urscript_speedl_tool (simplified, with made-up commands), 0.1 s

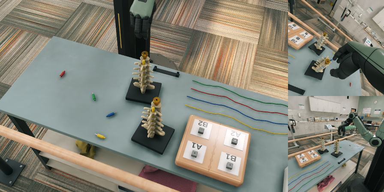R 11 753 879, 0 100 0, -37 -1 -93, 36, tips 19 29 149, 31 84 150, 8 83 150, -13 48 79. Base. Camera 1097, 0 81 59, 100 -1 0

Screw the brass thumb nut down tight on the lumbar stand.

speedl(in_tool([0.001, -0.005, -0.001, 0.00, 0.00, 0.00]), a=5)
rq_move(174)
set_thumb([0.000, 0.000, 0.000])
set_index([0.000, 0.000, 0.000])
set_middle([0.000, 0.000, 0.000])
set_ring([0.000, 0.000, 0.000])
set_base([0.000, 0.000, 0.00])
